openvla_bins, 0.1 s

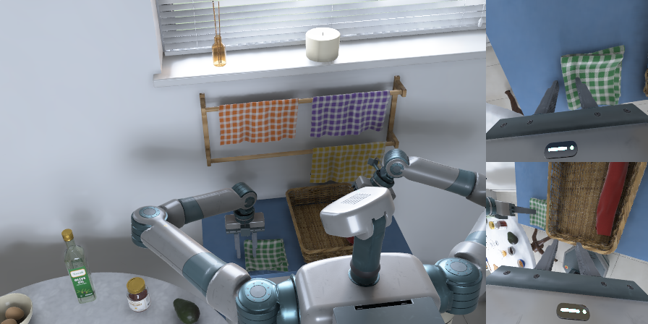R 346 197 1750, -46 75 48, 88 33 33, 45. L 12 318 1872, 5 81 58, 100 -7 2, 43. Base. Camera 1364, -5 -81 -58

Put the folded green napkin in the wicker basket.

128 128 128 128 128 128 90 128 128 128 128 128 128 85 128 128 128
